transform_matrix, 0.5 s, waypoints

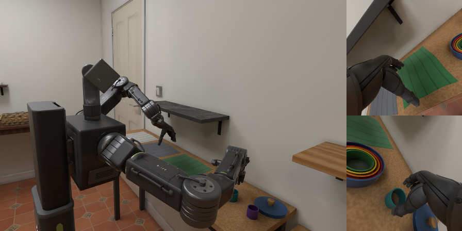R 495 -373 58, 0 0 -100, 90 44 0, 66, tips 12 0 105, 18 78 106, 4 79 105, -10 79 102, -23 80 90. L 415 -24 171, 0 0 -100, -100 0 0, 81, tips 13 10 103, 18 -89 104, 3 -90 105, -11 -90 102, -24 -88 86. Base. Camera -204 -803 519, 63 75 -20, 77 -64 3
right matrix: -0.436 0.900 -0.002 0.495 0.900 0.436 0.005 -0.373 0.005 0.000 -1.000 0.058; gripper: 0.066; thumb: 0.012 0.000 0.105; index: 0.018 0.078 0.106; middle: 0.004 0.079 0.105; ring: -0.010 0.079 0.102; little: -0.023 0.080 0.090
left matrix: 0.000 -1.000 -0.002 0.415 -1.000 0.000 0.002 -0.024 -0.002 0.002 -1.000 0.171; gripper: 0.081; thumb: 0.013 0.010 0.103; index: 0.018 -0.089 0.104; middle: 0.003 -0.090 0.105; ring: -0.011 -0.090 0.102; little: -0.024 -0.088 0.086
base: 0.000 0.000 0.000

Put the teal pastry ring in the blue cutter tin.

right matrix: -0.435 0.901 -0.001 0.496 0.901 0.435 0.002 -0.376 0.002 0.000 -1.000 0.032; thumb: 0.012 0.000 0.104
left matrix: 0.000 -1.000 -0.001 0.415 -1.000 0.000 0.001 -0.024 -0.001 0.001 -1.000 0.171
